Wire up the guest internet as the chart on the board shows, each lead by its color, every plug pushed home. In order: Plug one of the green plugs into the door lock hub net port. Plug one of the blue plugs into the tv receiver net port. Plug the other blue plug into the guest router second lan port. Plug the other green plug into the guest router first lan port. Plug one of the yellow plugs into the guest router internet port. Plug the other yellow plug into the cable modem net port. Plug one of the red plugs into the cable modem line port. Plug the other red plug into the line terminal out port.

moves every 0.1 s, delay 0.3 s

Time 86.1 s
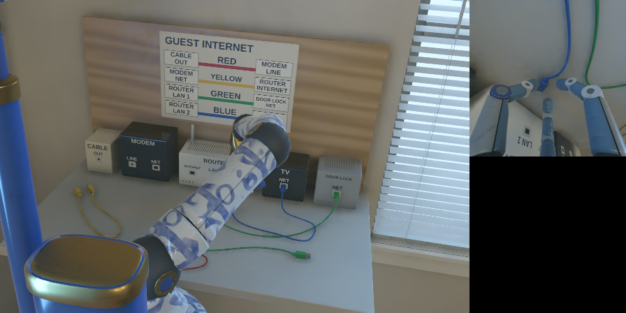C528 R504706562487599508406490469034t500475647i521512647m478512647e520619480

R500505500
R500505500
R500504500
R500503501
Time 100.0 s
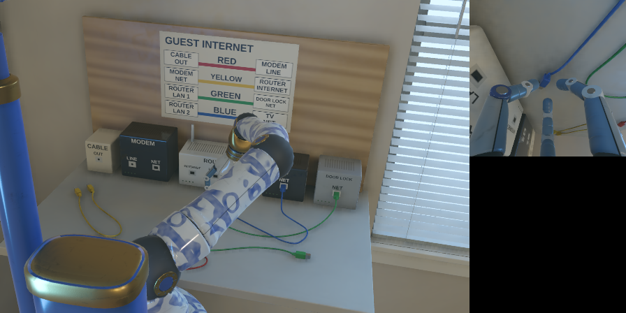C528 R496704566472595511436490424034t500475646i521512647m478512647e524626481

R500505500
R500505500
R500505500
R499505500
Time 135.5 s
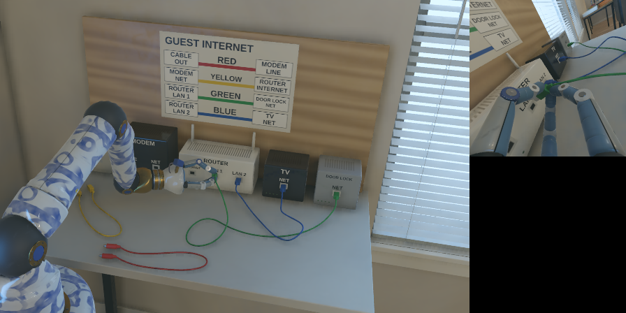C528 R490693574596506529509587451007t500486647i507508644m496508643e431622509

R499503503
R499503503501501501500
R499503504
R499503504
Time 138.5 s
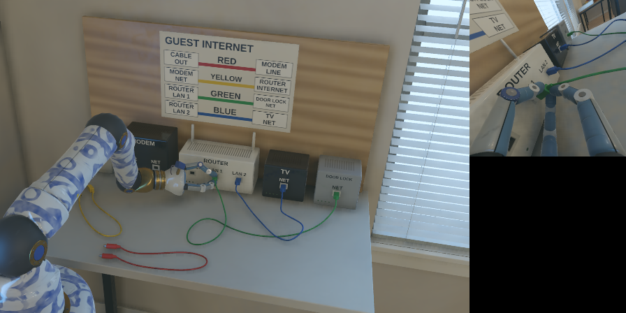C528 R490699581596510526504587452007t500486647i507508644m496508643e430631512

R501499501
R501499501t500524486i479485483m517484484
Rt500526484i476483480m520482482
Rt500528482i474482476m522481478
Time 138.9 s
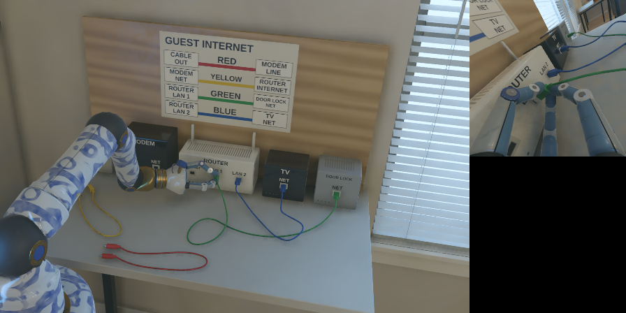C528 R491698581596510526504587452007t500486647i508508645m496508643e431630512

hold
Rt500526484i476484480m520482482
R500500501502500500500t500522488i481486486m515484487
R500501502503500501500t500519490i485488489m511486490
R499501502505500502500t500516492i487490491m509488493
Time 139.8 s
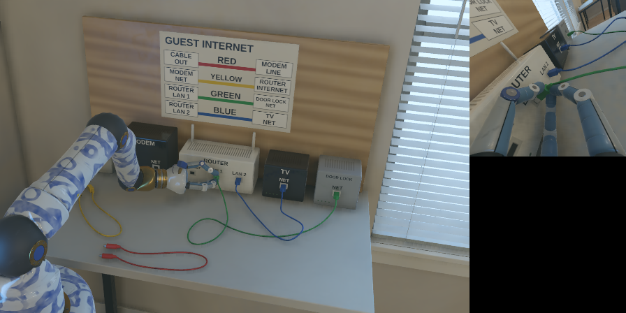C528 R491698581596510526502590457007t500486647i508508645m496509643e431631512

R495505504511500505500t500512494m502491496
R495505504510499505500i491494494m502491497
R495504505509499505500i491494495m501491498
R497503505506499504500
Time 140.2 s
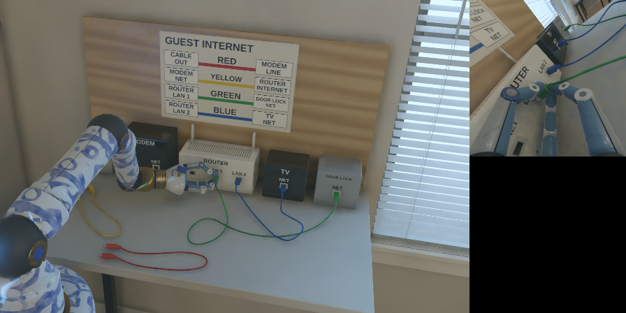C528 R490700582596511527497596471008t500485647i509508645m497509643e431631512

Rt500511495
Ri492493496m503492497
hold
R499501504499499500500
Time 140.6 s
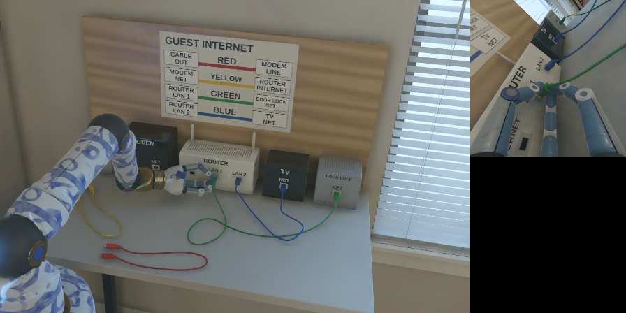C528 R489701582595514528492598481009t500485647i510508645m496509644e432631512

R499501504499499496500
R500501504498499492500
R500502504498499493500
hold
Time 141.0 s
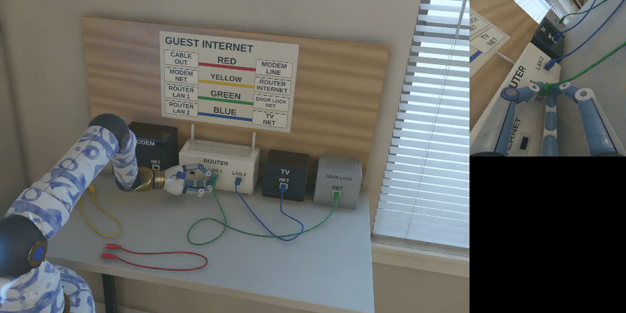C528 R489701582595513528492598481009t500485647i510509645m496509644e431631512

hold
R499502502
R499501502
hold
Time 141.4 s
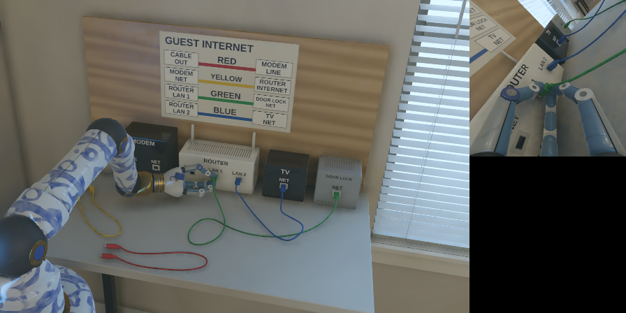C528 R489701583596506528500598479009t500485647i509509645m496509644e430634513

hold
R499500504500499502500t500515493i490491493m506490494e505499498
R499500506501499504500t500523487i480485485m516485486
R500500507501498503500t500529481i472481476m523480477
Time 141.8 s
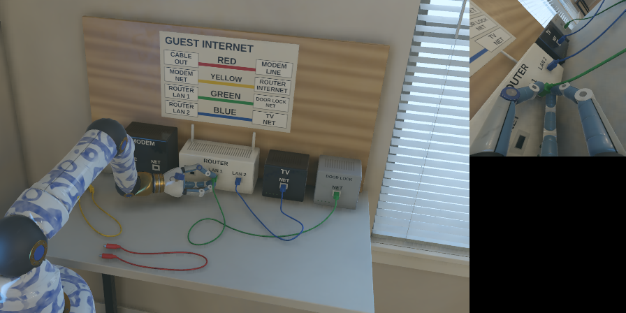C528 R489701583596506528500598479009t500485647i509508645m496509644e430634513

R499501509t500529481
R498501510
R497501511
R498501512
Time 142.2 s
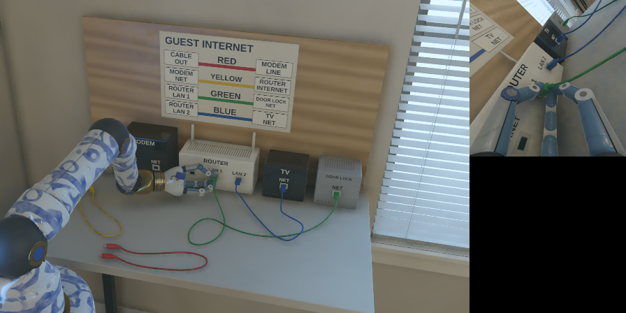C528 R489701583595509529497598481008t500486647i509509645m498509643e431634513

R499501512
hold
hold
R497501512
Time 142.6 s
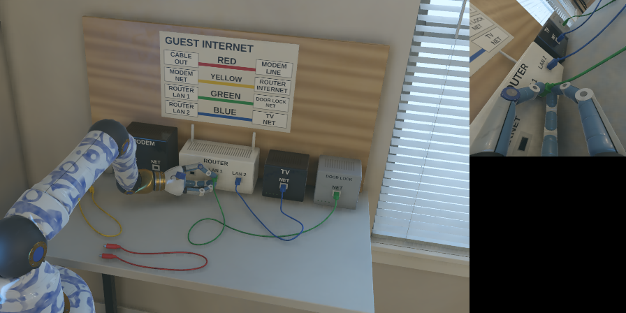C528 R489701584596509528496598481008t500487647i510509645m498509643e431635513

hold
R497502510499497500500
R498502509
R500502509
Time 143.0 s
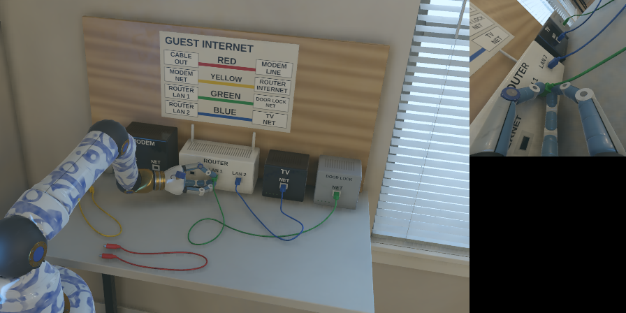C528 R489701585596509528496598481009t500487647i510509645m498509643e431635513

R501502508
R501501508
R500499509
R499499509
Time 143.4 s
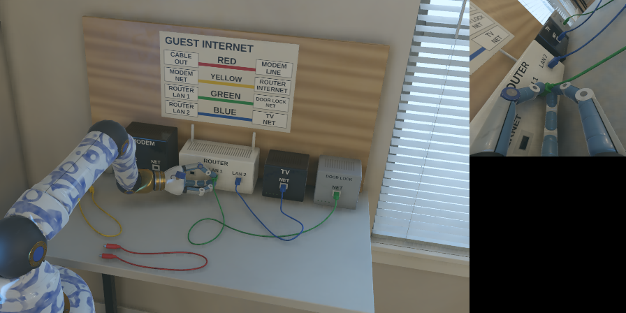C528 R489701585595509528497598481008t500486647i510509645m498509643e431635513

R498499509
R497499509
R497500509
R498501509
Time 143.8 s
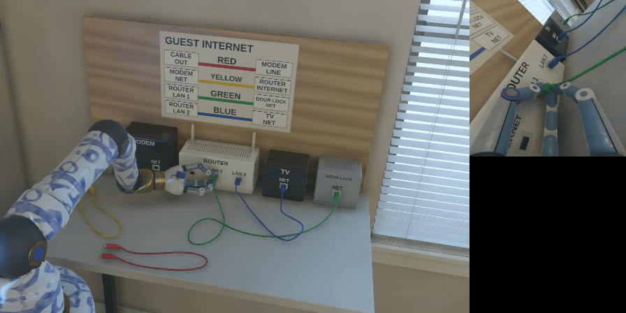C528 R489701585595509528496598480009t500487647i510509645m498510643e431635513

R499501509
hold
hold
R501500509
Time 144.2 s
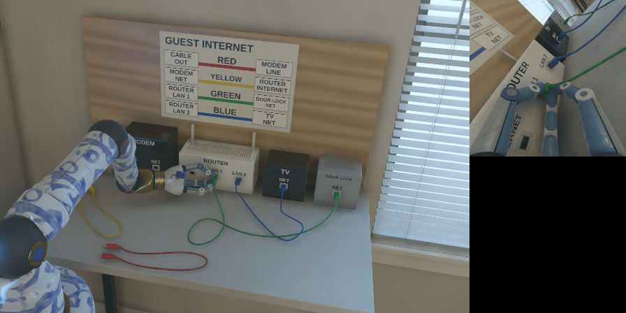C528 R489701585596509528496598481009t500487647i510509645m498509643e431635513

R502500509
hold
R501500508
R500500505
R499500502
R499500500
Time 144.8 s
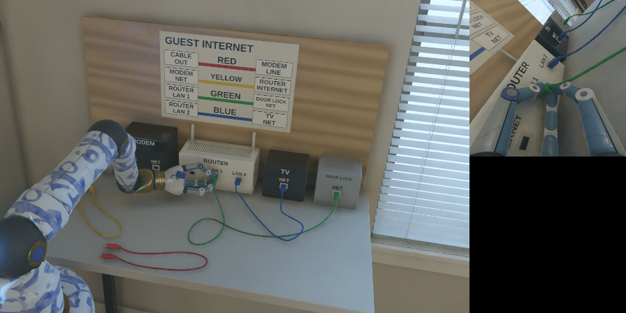C528 R489701585595509528496598480009t500487647i510509645m498510643e431635513

R498500499
R498500499
hold
hold
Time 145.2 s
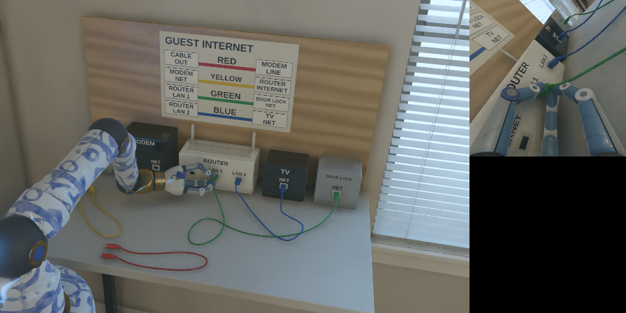C528 R489701584595509529497598481008t500486647i509509645m498509643e431634513

Rt500525484i475482479m520484481
R497500499t500512492i489490491m507492492
Rt500495498i506500500m490502501
R496500498t500490500i513504502m484506503
R493499496t500490501i515504503m482506504
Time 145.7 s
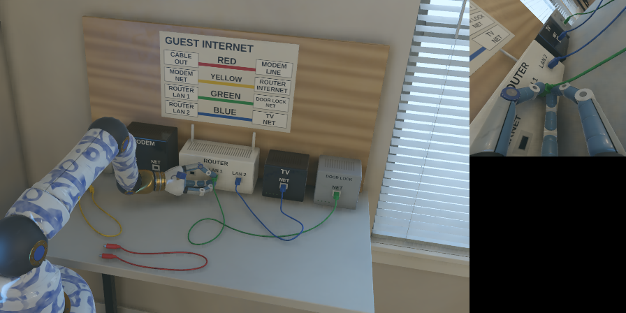C528 R489701584595509530497598480008t500486647i509509645m497509643e431633513

R492499495i514504503m487502503
R490499494t500498500i512503502m494499501
R489498493m499498500
R489499493
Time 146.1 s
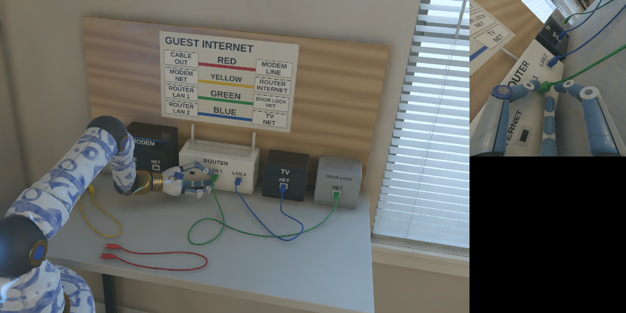C528 R486701583595509531497598480032t500475647i519512646m480514646e430632513

R492499495i500499500
R495500498i495498500
R498500499e503500499
hold
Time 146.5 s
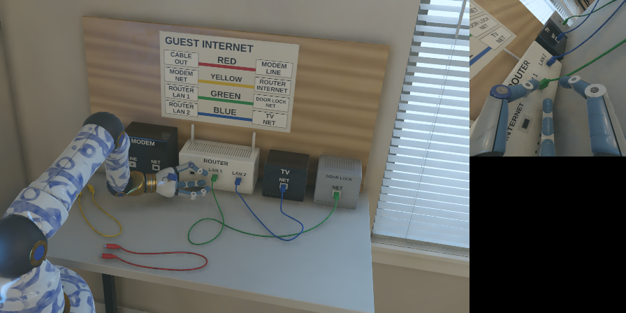C528 R482701580595509531497598480037t500475646i527514647m478512647e428630513

Ri498500499
R500499500
R496495497501499502500
R491489494501498506500
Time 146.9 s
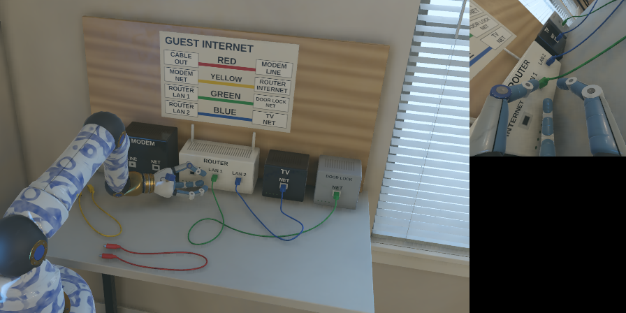C528 R481701580595509531497598480034t500475646i522512647m479512647e429630512

R482483491501497511500
R472480489501496517500
R461478489501495523500
R453479490500494527500e504449466
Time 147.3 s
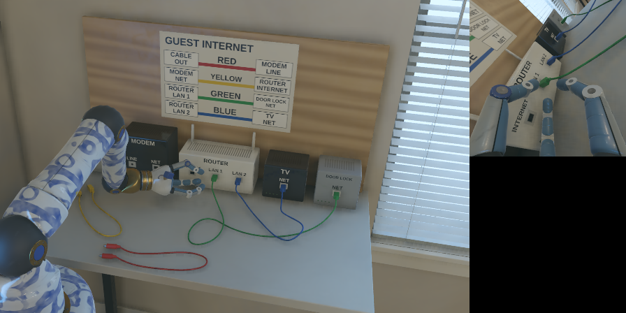C528 R477697578593517533489598481033t500475646i521512646m479512647e429621509

R446483494499493529500m500501500e504456466
R444488497498493530500e504465469
R443492500496493530500e504473473
R443495502495492530500e507482478
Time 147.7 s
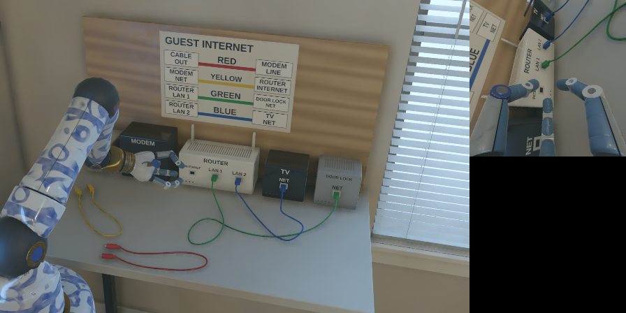C528 R458690574577548542457588479033t500475646i522513646m479512647e430601496

R444499504493492530500e511492485
R445502506492492530500e516501493
R445506507491492530500e521512501
R448508508490492529500e526523509
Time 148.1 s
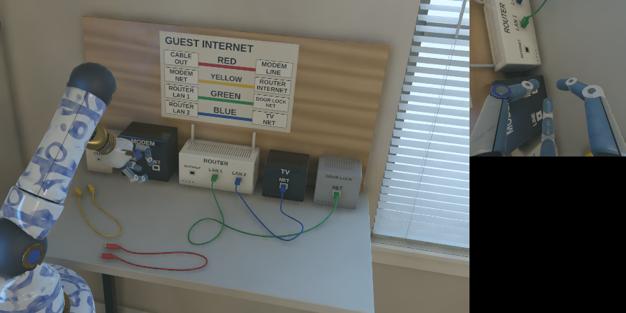C528 R433689574546577544428561468034t500475646i522513646m479513647e432593487

R453512508488492528500
R458515508488493526500
R467516506489494522500
R475515505491495518500
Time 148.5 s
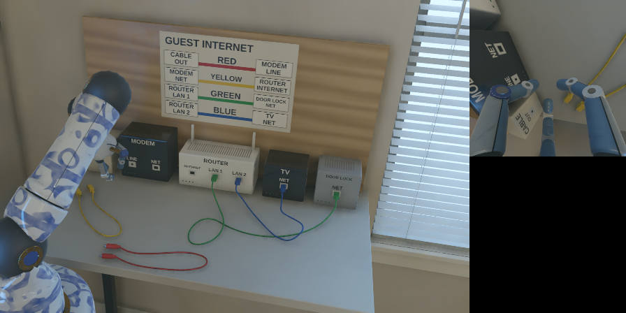C528 R410693577507594533415523453034t500475646i521513646m479513647e441601491

R485512503494496513500
R493508502496497508500
R497504501
R499502500
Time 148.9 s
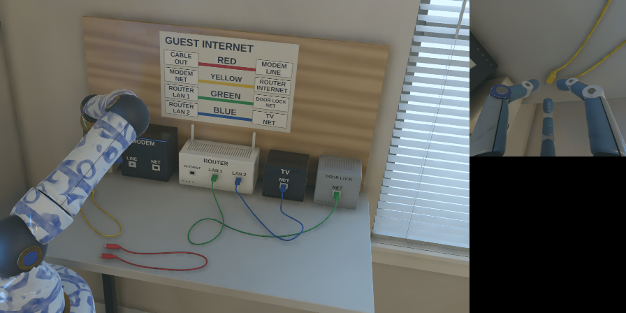C528 R398699579480596520416494446034t500475646i521513646m479513647e447615497

hold
hold
hold
R500502500
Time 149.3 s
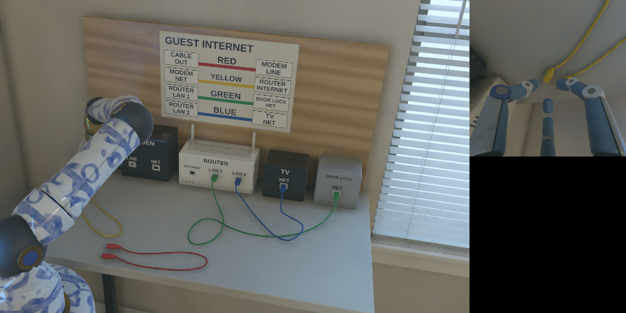C528 R397700579477596518417490445034t500475646i521513646m479513647e448617498

R500504499500499500500
R499505499
R499505499500499500500
R499505499500499500500
R500505499500499500500
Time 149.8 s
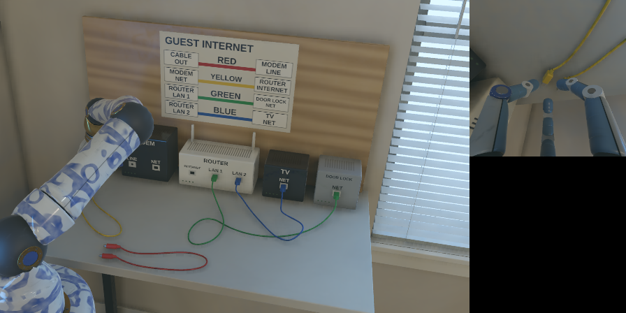C528 R397701578477596518417490444034t500475646i521513646m479513647e448618498

R500505499500498500500
R499506499
R499506499500499500500
R499505498500499500500
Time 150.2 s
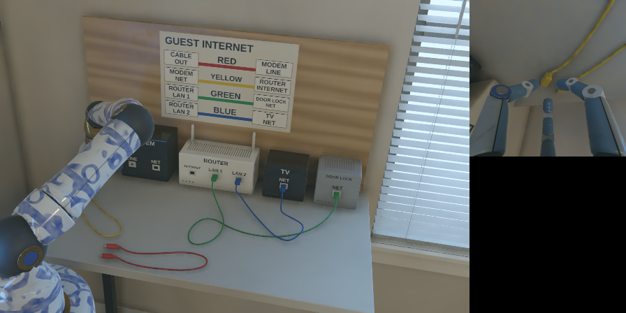C528 R397703578477596517418490443034t500475646i521513646m479513647e448619499

R500505499
R500505500
R500505500
R500505500
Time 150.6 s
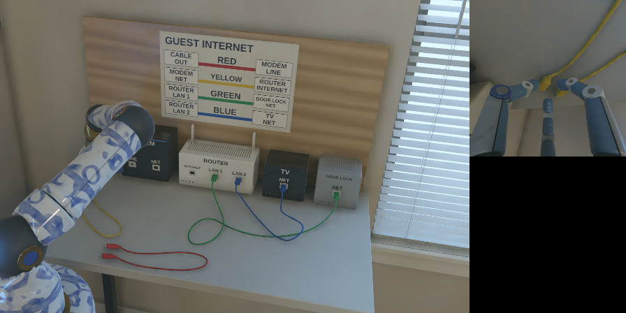C528 R396706577476596517419490442034t500475646i521513646m479513647e449620499

R499504500
R499503501
R499503502
R499503502
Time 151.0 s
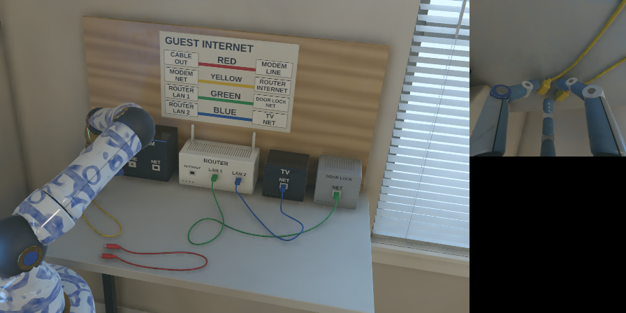C528 R396708578476596517419490442034t500475646i521513646m479513647e449621500

R499503501
R500499499i501500501
R501499499
hold
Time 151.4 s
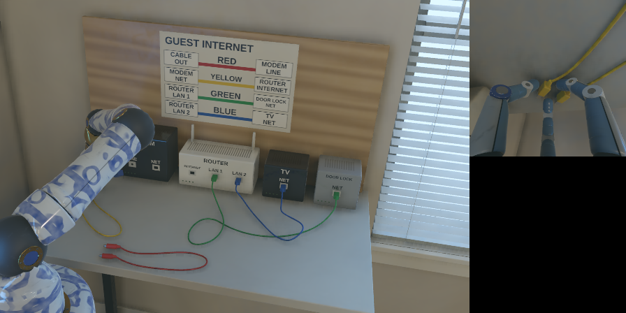C528 R396709578476596517420490441033t500475646i521512646m479513647e448622500

hold
hold
hold
R500502500i502500501
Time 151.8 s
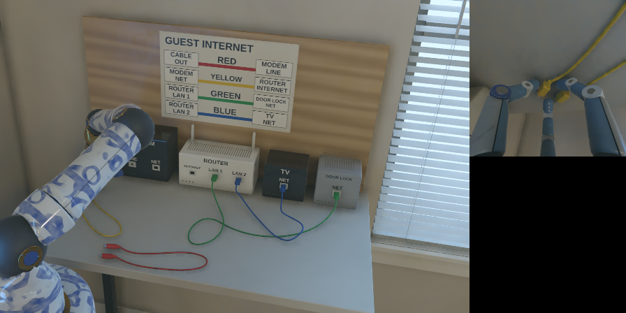C528 R396709578476596517419490442033t500475646i520512646m479513647e448622500

R500503500t500502500i499499500m502498500
Rt500504500i497498500m504497500
Rt500504500m504497500
Rt500504500i498498501m504497500
Rt500504500i498498501m505497500
Rt500504500i498498501
Rt500504500i498497501m505497500
Rt500499500i498497501m501500500
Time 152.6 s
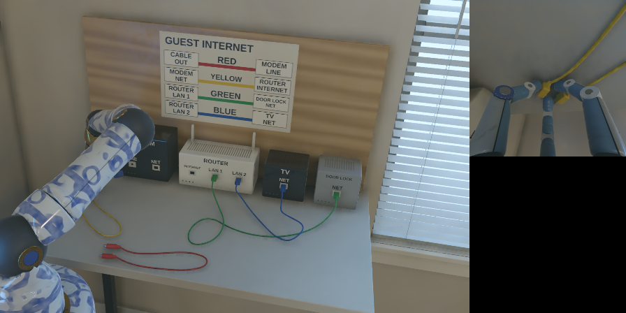C528 R396709578476596517419490442023t500480646i516511646m483510647e448622500

Ri497497500
Ri497497500
Ri496497500
R500499501t500509496i490493494m513492493
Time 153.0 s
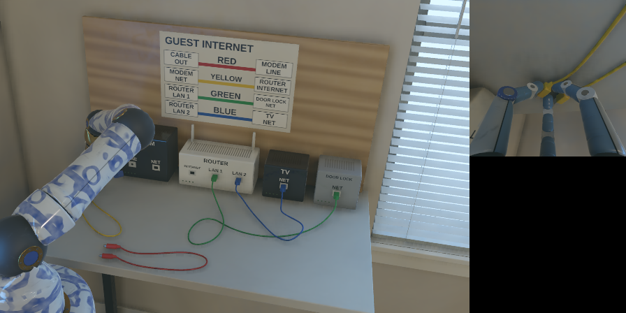C528 R396709578476596517419490442017t500482647i513508646m486509647e448622500

R500497501t500519490i479487484m525485483
R500490500t500524487i476485479m528483479
R500484499t500518491i483489487m517488487
R500480500i484489488
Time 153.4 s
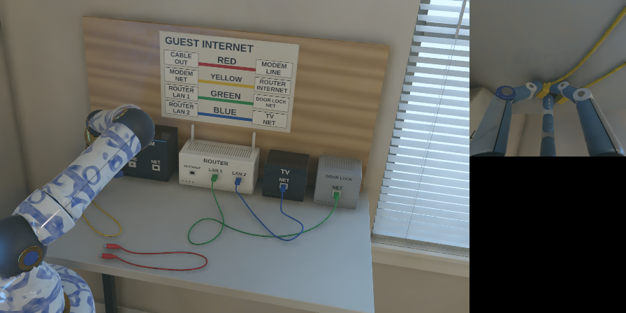C528 R396709578476596517419490442009t500483646i507506645m491506645e448622500

R500478500
R500480500
R500485500
R500492500
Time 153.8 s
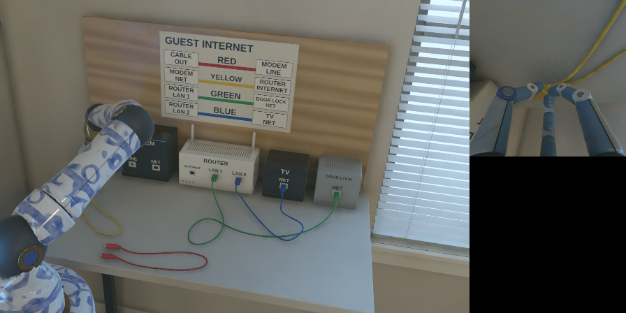C528 R396703578476596517419490442006t500484646i506505643m494506643e448618498

hold
hold
hold
R502497499501500497500
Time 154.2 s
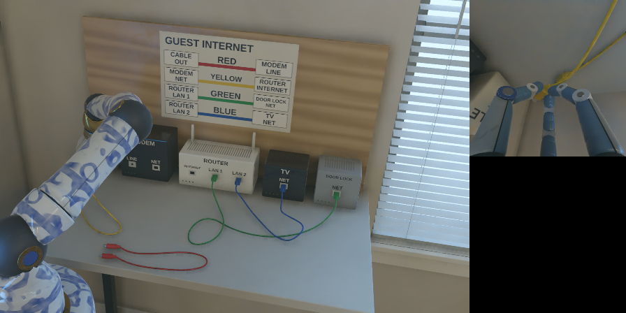C528 R396697578476596517419490442006t500483646i506505643m494506643e448616498

R506493498503501494500
R513489497505502488500
R521488495507503482500
R530488493508504476500t500520490i482488486m518487486e479465486
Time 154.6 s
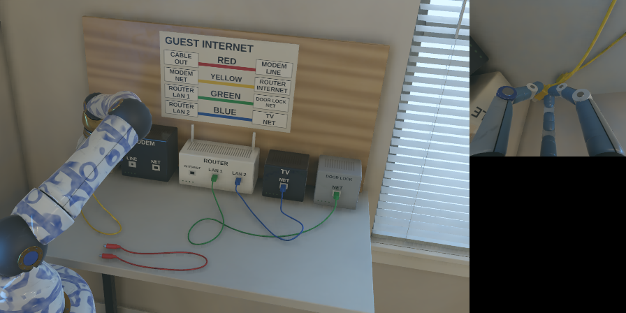C528 R397696578480596519419495442006t500483646i506505643m494506643e447613497

R537489491509504472500t500522488i479486483m521485483e475466486
R543491491508504470500t500525486i477485480m523484480e472472490
R546493492506505469500t500526484i476484478m525483478e472480496
R548496493505505468500e474491503
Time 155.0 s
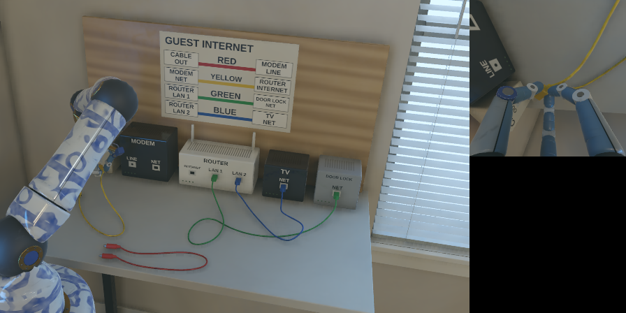C528 R411691575512594530420528447006t500484646i505505643m494506643e439599491

R549498494504505467500e478500509
R549501495502505468500
R550502496500505468500
R550504498498505467500
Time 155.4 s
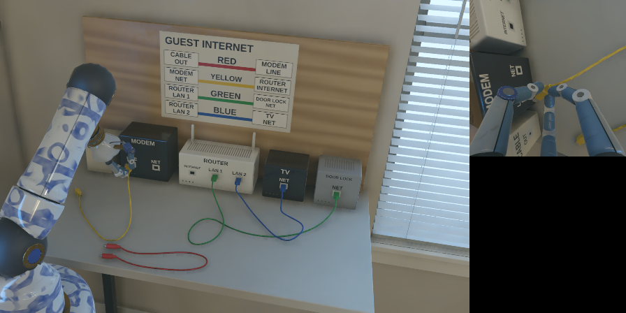C528 R432689572554577535438564455005t500484646i505506643m495507643e429594491

R549506501497505467500
R546509505495504468500e492541532
R542510509494504470500e494546531
R534511511494504475500e494546526
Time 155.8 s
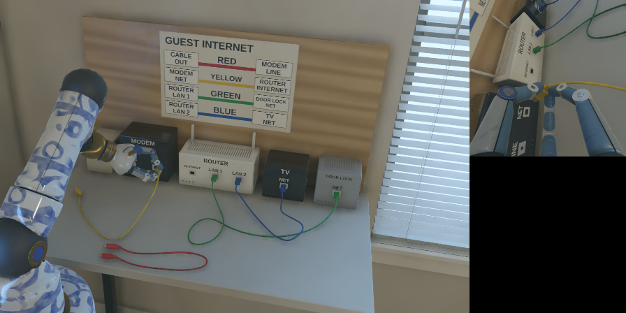C528 R454689571584545529469585457005t500484646i505506643m495507643e423603501

R525510511495503480500
R516508508497501486500
R508505506498500491500
R503503503t500523487i478485481m522484481
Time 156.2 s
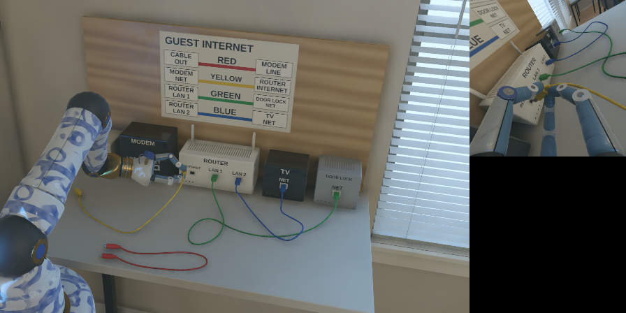C528 R469692576597515521498587450005t500484646i505505643m495507643e421621511

Rt500518490i484488487m516487487
R500500500500500499500
hold
hold
